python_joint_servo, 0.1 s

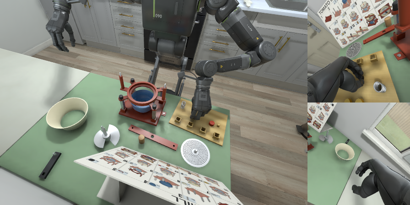R joints 122 89 -111 125 71 -66 41, 412 -373 231, 0 0 -100, 100 -1 0, 34, tips 15 22 124, 24 71 125, 7 71 125, -10 40 66, -22 39 60. L joints 34 56 -53 120 22 -77 72, 435 264 23, 0 0 -100, -97 -25 0, 9, tips 15 -32 124, 24 -57 126, 6 -56 125, -10 -40 63, -21 -39 57. Torso joints 271. Base. Camera 866 191 562, -62 -19 -76, -32 95 3
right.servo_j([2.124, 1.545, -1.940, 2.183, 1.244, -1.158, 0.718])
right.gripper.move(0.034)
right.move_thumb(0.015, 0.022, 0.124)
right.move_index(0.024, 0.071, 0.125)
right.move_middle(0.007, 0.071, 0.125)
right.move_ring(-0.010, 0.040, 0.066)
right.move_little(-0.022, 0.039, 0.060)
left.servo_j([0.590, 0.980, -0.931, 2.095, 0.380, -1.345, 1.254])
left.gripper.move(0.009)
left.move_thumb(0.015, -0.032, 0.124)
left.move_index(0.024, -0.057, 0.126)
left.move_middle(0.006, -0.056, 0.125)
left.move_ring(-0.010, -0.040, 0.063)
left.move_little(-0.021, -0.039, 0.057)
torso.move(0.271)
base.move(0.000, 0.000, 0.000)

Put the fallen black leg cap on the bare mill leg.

right.move_little(-0.021, 0.039, 0.059)
left.servo_j([0.590, 0.980, -0.931, 2.094, 0.377, -1.343, 1.255])
left.gripper.move(0.000)
left.move_thumb(0.016, -0.046, 0.122)
left.move_index(0.023, -0.051, 0.124)
left.move_middle(0.006, -0.051, 0.123)
left.move_ring(-0.010, -0.040, 0.061)
left.move_little(-0.021, -0.039, 0.055)
